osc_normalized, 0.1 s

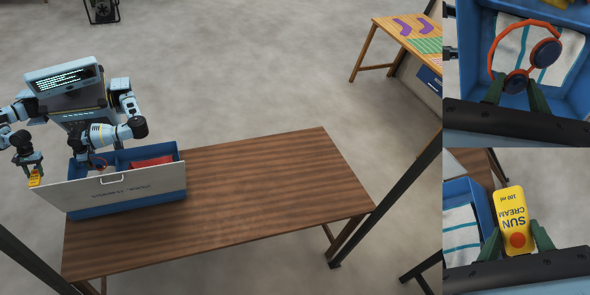R 458 -223 229, 38 0 -92, 0 -100 0, 50. L 397 20 177, 0 1 -100, 100 1 0, 39. Base. Camera 1535 473 1488, -64 17 -75, 22 97 3

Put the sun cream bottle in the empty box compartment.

[0.000, 0.000, 0.000, 0.000, 0.000, 0.000, 0.17, 0.001, -0.006, -0.063, 0.000, 0.000, 0.000, 0.35, 0.000, 0.000, 0.000]
